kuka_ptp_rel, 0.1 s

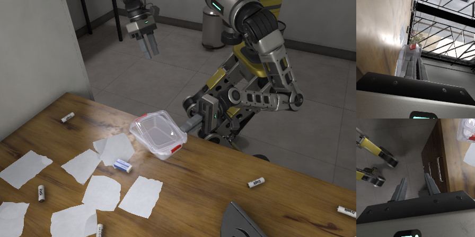R joints 106 7 -93 79 -56 73 -70, 406 114 508, -18 40 -90, 67 72 18, 45. L joints -27 19 26 134 162 33 133, 395 455 438, 88 47 0, 0 0 100, 6. Torso joints 228. Camera 573 1011 1007, -20 -72 -67, -95 30 -3

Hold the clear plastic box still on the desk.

R: PTP_REL {A1 -0.87, A2 -0.35, A3 -0.17, A4 -0.98, A5 0.15, A6 -2.12, A7 2.19}
R: GRIP(40.4)
L: PTP_REL {A1 -2.07, A2 4.18, A3 -0.48, A4 -0.48, A5 0.05, A6 -1.95, A7 3.99}
L: GRIP(0.0)
